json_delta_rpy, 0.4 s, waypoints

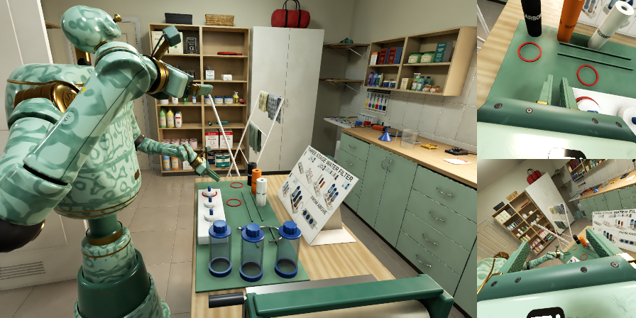R 358 -247 588, 45 89 -7, 82 -44 -36, 110. L 451 279 97, 73 2 -68, 0 -100 -2, 15. Base. Camera 397 -893 608, 13 94 -33, 99 -13 2

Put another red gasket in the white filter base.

{"right": {"position": {"x": 0.0, "y": 0.2, "z": 0.2}}, "left": {"position": {"x": 76.8, "y": 95.0, "z": -29.7}, "rotation": {"roll": -0.2, "pitch": -1.8, "yaw": 8.5}}}
